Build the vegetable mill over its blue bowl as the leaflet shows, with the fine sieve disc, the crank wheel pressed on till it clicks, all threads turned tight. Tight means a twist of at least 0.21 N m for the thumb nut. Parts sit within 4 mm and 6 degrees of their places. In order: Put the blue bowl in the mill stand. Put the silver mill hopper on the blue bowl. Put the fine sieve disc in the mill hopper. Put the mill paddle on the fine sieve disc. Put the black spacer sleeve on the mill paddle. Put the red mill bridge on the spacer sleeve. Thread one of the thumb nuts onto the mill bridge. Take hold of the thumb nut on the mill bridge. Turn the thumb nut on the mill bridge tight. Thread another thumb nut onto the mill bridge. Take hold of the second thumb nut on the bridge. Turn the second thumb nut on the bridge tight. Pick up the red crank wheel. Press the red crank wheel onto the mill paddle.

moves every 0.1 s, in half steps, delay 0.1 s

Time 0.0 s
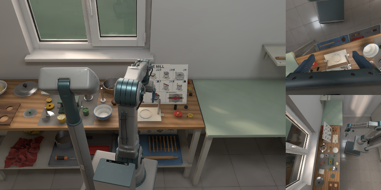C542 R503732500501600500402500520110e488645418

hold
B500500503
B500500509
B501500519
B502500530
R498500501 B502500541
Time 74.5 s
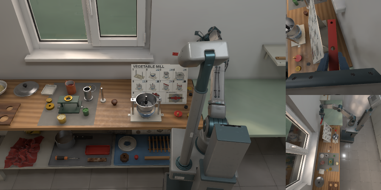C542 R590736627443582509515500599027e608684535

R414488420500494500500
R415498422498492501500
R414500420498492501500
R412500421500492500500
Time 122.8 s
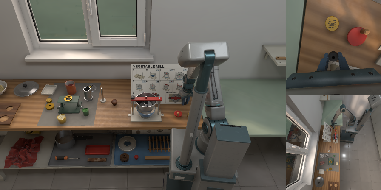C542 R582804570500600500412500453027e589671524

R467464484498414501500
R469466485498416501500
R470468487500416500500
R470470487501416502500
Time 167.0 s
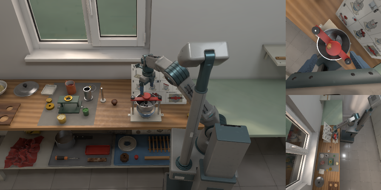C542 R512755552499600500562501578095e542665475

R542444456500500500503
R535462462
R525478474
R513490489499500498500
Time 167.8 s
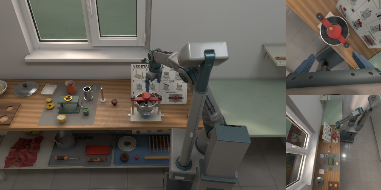C542 R521742542499600500562500578110e556655466

hold
hold
hold
hold
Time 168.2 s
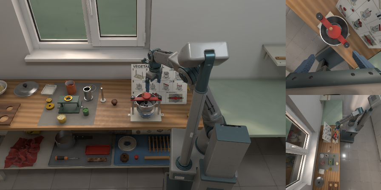C542 R521742542499600500562500578110e556656466

hold
hold
hold
hold
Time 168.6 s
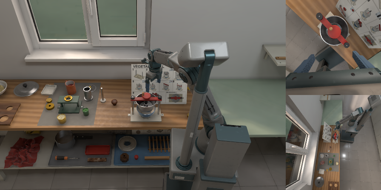C542 R521742542499600500562500578110e556656466

done
